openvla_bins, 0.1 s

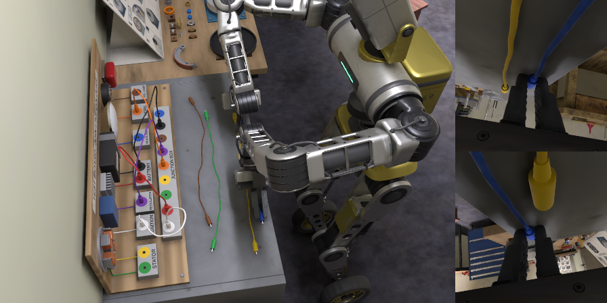R 30 -176 1567, -11 -20 97, -99 13 -8, 10. L 89 164 1316, 12 99 10, 99 -13 8, 10. Base. Camera 1174, -1 -59 -81

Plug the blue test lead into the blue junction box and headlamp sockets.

128 125 125 124 128 131 0 128 126 125 131 126 127 0 128 128 128
